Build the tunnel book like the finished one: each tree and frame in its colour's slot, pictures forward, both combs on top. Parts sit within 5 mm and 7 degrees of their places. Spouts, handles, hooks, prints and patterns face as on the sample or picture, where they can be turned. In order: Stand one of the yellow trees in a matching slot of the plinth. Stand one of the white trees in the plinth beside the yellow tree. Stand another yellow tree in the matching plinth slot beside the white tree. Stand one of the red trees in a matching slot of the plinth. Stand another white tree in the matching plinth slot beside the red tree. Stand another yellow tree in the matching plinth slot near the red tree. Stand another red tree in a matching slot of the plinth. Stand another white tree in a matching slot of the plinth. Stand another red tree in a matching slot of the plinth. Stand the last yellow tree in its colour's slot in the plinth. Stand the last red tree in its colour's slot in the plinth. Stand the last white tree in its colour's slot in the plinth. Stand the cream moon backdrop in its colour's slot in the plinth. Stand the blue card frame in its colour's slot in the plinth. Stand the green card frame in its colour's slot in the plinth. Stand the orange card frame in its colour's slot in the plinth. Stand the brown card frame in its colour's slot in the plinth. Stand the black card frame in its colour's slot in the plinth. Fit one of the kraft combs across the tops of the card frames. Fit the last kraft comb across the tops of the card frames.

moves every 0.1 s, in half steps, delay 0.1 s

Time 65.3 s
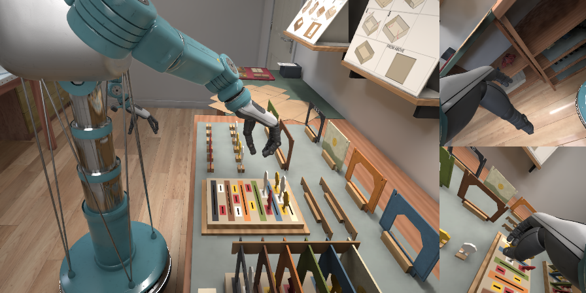C529 R534589412505600496600495495015t515532625i521562626m504562625e467510360 L422650547499600500402499479096t515512623i521394624m504394625e401534565

R478500599502492499500
R478500599502492499500e517526554
R477502602502494499500e517526559
R479504601503494498500e515528563
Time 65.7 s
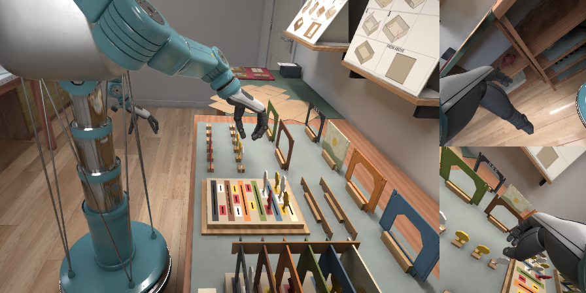C529 R529588434505600498600495500015t515532625i521562626m504562625e470516371 L422650547499600500402499479096t515512623i521394624m504394625e401534565

R479514591502494499500e509528560
R483518576502492499500e505522555
R487520551
R493520525
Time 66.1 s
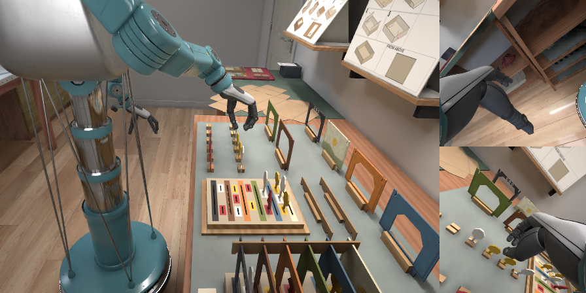C529 R525591452506600499600494504015t515532625i521562626m504562625e473522384 L422650547499600500402499479096t515512623i521394624m504394625e401534565

R497514510503498500500
hold
R502500499500500500500
hold
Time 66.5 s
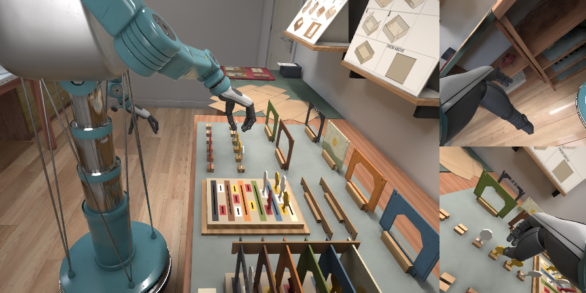C529 R524594454506600500600494505015t515532625i521562626m504562625e472524387 L422650547499600500402499479096t515512623i521394624m504394625e401534565

R500498500
R500500500
R500506500
R500514500
R500526500
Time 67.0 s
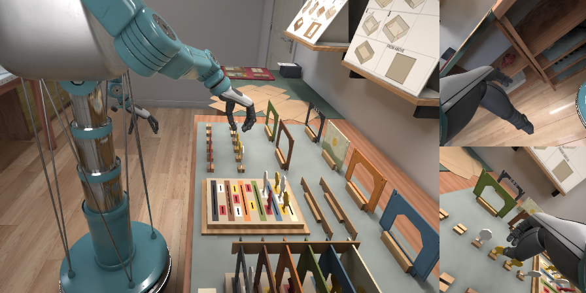C529 R524594454506600500600494505015t515532625i521562626m504562625e472524387 L422650547499600500402499479096t515512623i521394624m504394625e401534565

R500534500
R500530500
R500520500
R500510500
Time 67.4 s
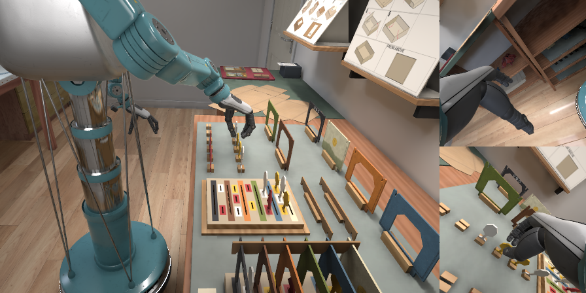C529 R524600454506600500600494505015t515532625i521562626m504562625e471526389 L422650547499600500402499479096t515512623i521394624m504394625e401534565

R500504500
hold
Rt500504500i500496500m500498501
Rt500506500i500494500m500496501
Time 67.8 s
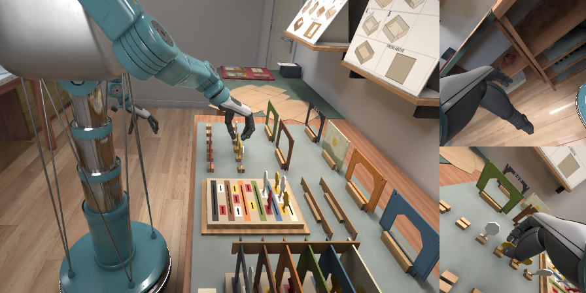C529 R524601454506600500600494505014t515532625i521562626m504562625e470526390 L422650547499600500402499479096t515512623i521394624m504394625e401534565

Rt500506500i500494500m500495500
Rt500506500i500493500m500494500
Rt500506500i500493500m500494500
Rt500505500m500494500
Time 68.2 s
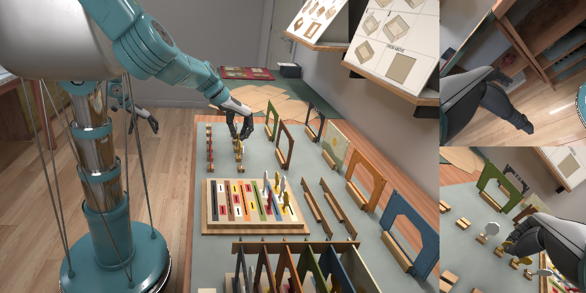C529 R524601454506600500600494505002t515538625i521555626m504556626e470526390 L422650547499600500402499479096t515512623i521394624m504394625e401534565

Rt500504498i500496498m500499499
hold
R500500500
R500494500i500498499
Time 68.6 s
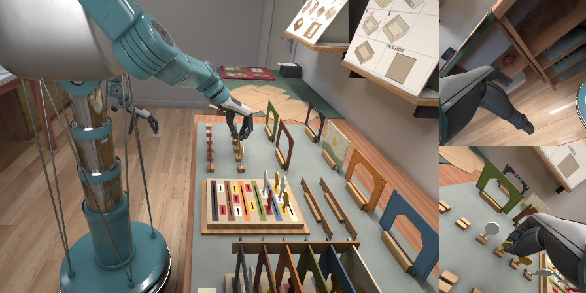C529 R524601454506600500600494505000t515539625i521553626m504554625e470526390 L422650547499600500402499479096t515512623i521394624m504394625e401534565

R500486500
R500474500
R500468500
R501472502
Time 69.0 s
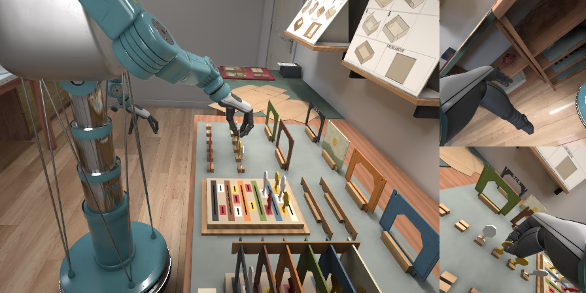C529 R524597454506600500600494505000t515539624i521553626m504555625e471525389 L422650547499600500402499479096t515512623i521394624m504394625e401534565

R500480500
hold
hold
R500500500
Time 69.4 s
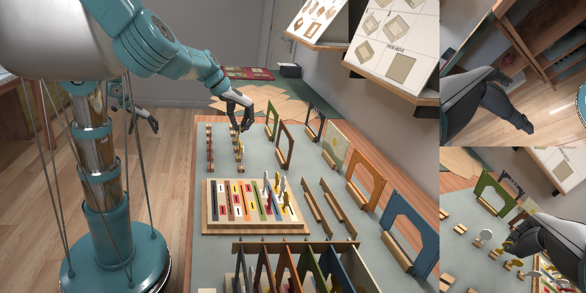C529 R524594454506600500600494505000t515539624i521554626m504555625e472524387 L422650547499600500402499479096t515512623i521394624m504394625e401534565

hold
R500498500
R500488500
R500474497e509486489
R501452484e513478474
R502438469t501504499e510470456
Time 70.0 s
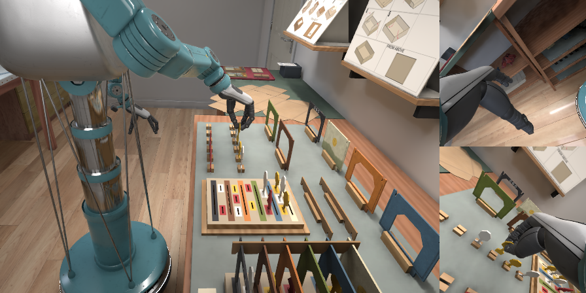C529 R524591454506600500600494505000t515539624i521553626m504555625e472523386 L422650547499600500402499479096t515512623i521394624m504394625e401534565

R504438443497502500500e504466443
R506450422494502499500e495464435
R505470408492502499500e486464429
R505484400492502499500e480464431
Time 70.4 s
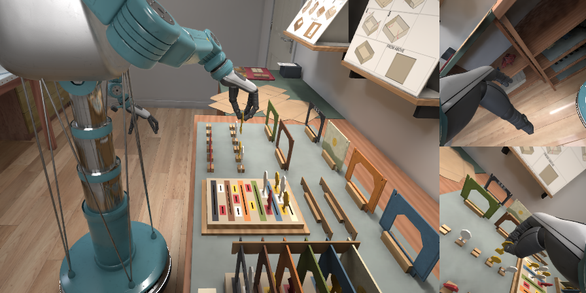C529 R525579442507600498600493504000t515539624i521554626m504555625e473516374 L422650547499600500402499479096t515512623i521394624m504394625e401534565

R506494398492502499500e475464434
R507500397492502499500e473464438
R507502397493502500500e471462442
R506502398493502500500e472462447
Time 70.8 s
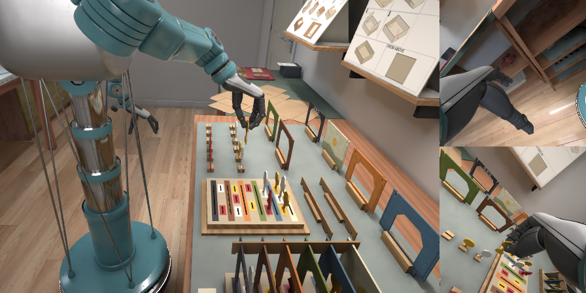C529 R527577420508599492600492503000t515539624i521554626m504555625e468508360 L422650547499600500402499479096t515512623i521394624m504394625e401534565

R507504399492502499500e471462452
R505510400492502499500
R506526405492502499500
R506544412493502497500
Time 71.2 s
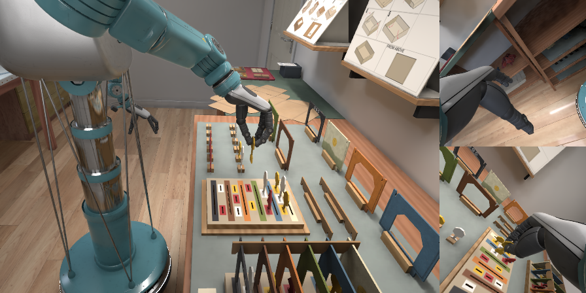C529 R528578399508599486600492502000t515539624i521554626m504555625e462500350 L422650547499600500402499479096t515512623i521394624m504394625e401534565

R505560435
R503566459
R500556480
R500536493
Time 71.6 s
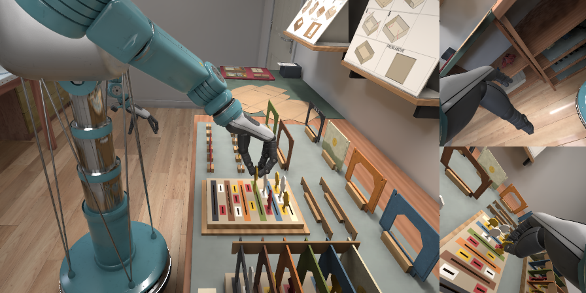C529 R529590384509598483600491502000t515539624i521554626m504555625e459502348 L422650547499600500402499479096t515512623i521394624m504394625e401534565

R500516500
hold
R500500500
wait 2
R500504500
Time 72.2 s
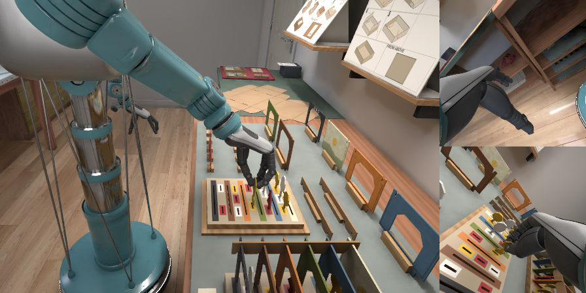C529 R529594383509598483600491502000t515539624i521554626m504555625e459505350 L422650547499600500402499479096t515512623i521394624m504394625e401534565

R500508500
R500510500
R500510500
R500508503
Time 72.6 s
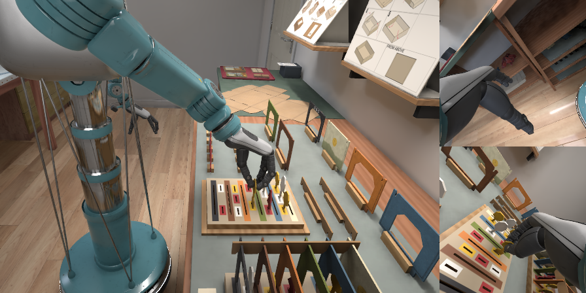C529 R529596383509598483600491502000t515539624i521554626m504555625e459506350 L422650547499600500402499479096t515512623i521394624m504394625e401534565

R500506503
R499504496508500501500
R500504490516500501500
R500502490513500501500
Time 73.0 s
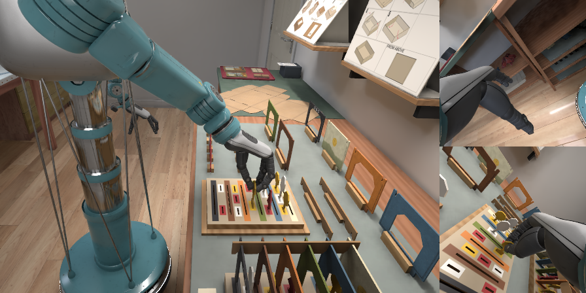C529 R529597383509599486600491502000t515539624i521554626m504555625e458506351 L422650547499600500402499479096t515512623i521394624m504394625e401534565

hold
hold
hold
R500506497504500499500
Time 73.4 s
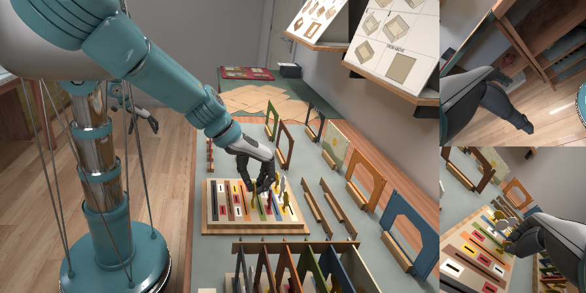C529 R529598382509599491600491501000t515539624i521554626m504555625e458505349 L422650547499600500402499479096t515512623i521394624m504394625e401534565

R501510494508500501500
R501512494508500501500
R501512494508500501500t501503499
Rt500501500i500499500
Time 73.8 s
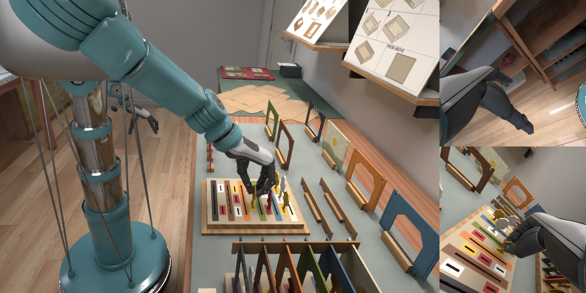C529 R529599382508600496600492501000t515539624i521554626m504555625e457506350 L422650547499600500402499479096t515512623i521394624m504394625e401534565

Rt500499500i500501500m500501500
Rt500499500i500501500m500502500
Rt500498500i500502500m500503500
Rt500497500i500503500m500503500
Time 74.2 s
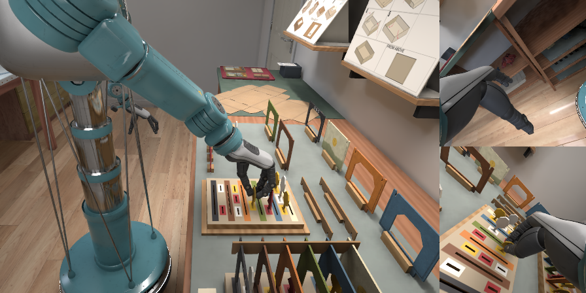C529 R529600381508600498600492501002t515538624i521554626m504556625e457506350 L422650547499600500402499479096t515512623i521394624m504394625e401534565

Rt500494500i500507500m500506500
Rm500504500
Rt500497500
R500500500502500499500
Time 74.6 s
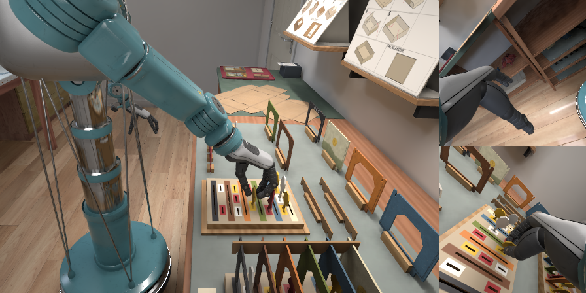C529 R529600381508600498600492501012t515533624i521560626m504561625e457506350 L422650547499600500402499479096t515512623i521394624m504394625e401534565

R500498500
R498488501
R497474507e505480489
R491458526
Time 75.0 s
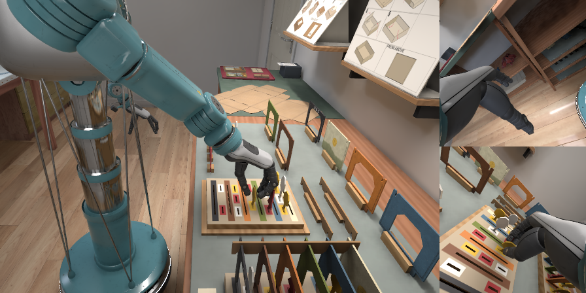C529 R529599381508600499600492501014t515532624i521562626m504561625e457505349 L422650547499600500402499479096t515512623i521394624m504394625e401534565

R482450550
R472458574500498503500
R466474590
R465488599500498500500
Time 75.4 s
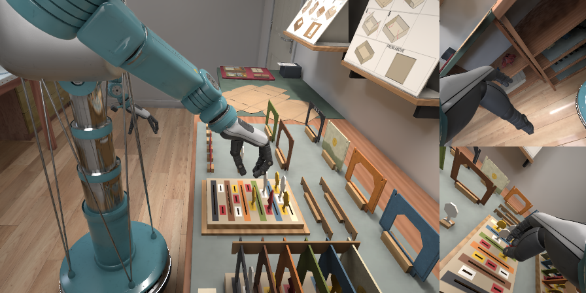C529 R525590391508600499600492501014t515532624i521562626m504561625e457502347 L422650547499600500402499479096t515512623i521394624m504394625e401534565

R463496603500498500500e516534533
R463500603501498502500e518538539
R463500600501498502500e517542544
R462502598501498502500e516546550
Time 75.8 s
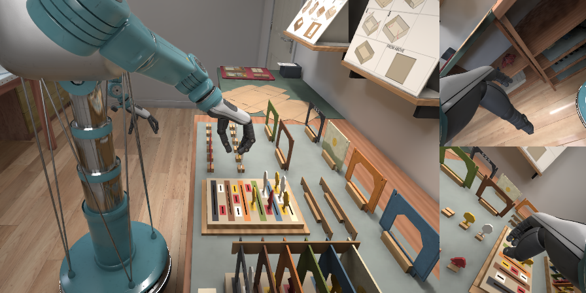C529 R517588413507600499600493502014t515532624i521562626m504561625e460509354 L422650547499600500402499479096t515512623i521394624m504394625e401534564

R463500600e515548556
R463500603500498500500e514548564
R462502601e512546568
R466506593501498502500
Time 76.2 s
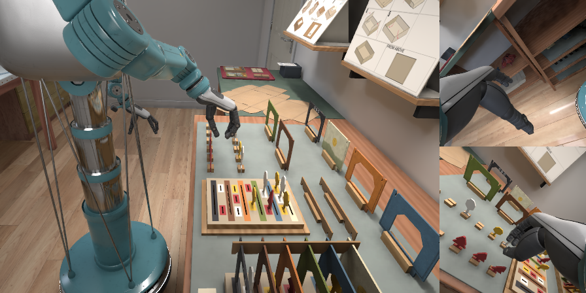C529 R509589434507600499600493503014t515532624i521562626m504561625e463519366 L422650547499600500402499479096t515512623i521394624m504394625e401534565

R469510581
R479514557501498502500
R489514533
R494508512
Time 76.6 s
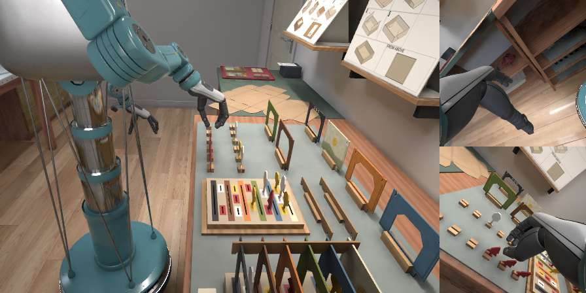C529 R503590451506600500600494505014t515532624i521562626m504561625e464527379 L422650547499600500402499479096t515512623i521394624m504394625e401534565

R497504502
hold
hold
R502508499
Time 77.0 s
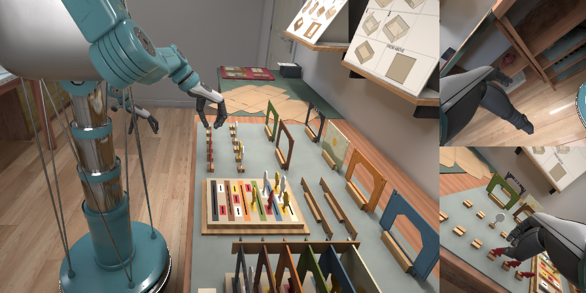C529 R502592453506600500600494505014t515532624i521562626m504561625e464528380 L422650547499600500402499479096t515512623i521394624m504394625e401534565

R503520500
R501536502
R500544500e495508511
R500538500
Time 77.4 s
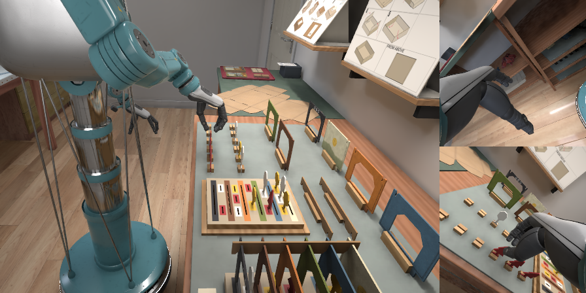C529 R502596453506600500600494505014t515532624i521562626m504561625e463529382 L422650547499600500402499479096t515512623i521394624m504394625e401534565

R501526502
R500514500
hold
hold
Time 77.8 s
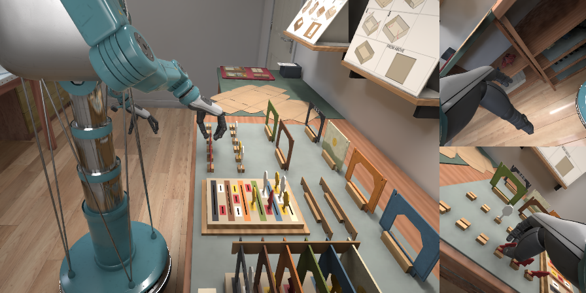C529 R502602453506600500600494505014t515532624i521562626m504561625e462530383 L422650547499600500402499479096t515512623i521394624m504394625e401534565

Rt500504500i500496500m500497500
Rt500506500i500494500m500495500
Ri500493500m500495500
Rt500505500i500493500m500495500
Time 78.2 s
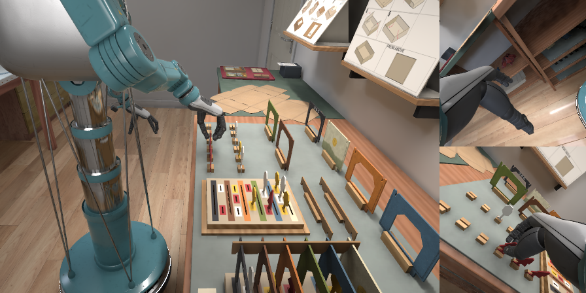C529 R502602453506600500600494505007t515536625i521558626m504558625e462530383 L422650547499600500402499479096t515512623i521394624m504394625e401534565

Rt500505500i500493499m500495500
Rt500505500m500495500
Rt501503499m500499500
Ri499497499m500501499
